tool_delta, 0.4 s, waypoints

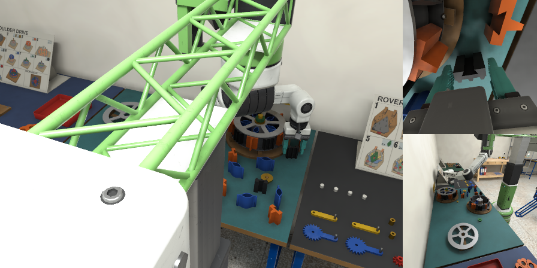R 375 941 1138, 0 100 0, 100 0 -4, 59. Base. Camera 984, 0 60 80, 100 0 0

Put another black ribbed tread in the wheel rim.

R500500500500500500474 B500500500
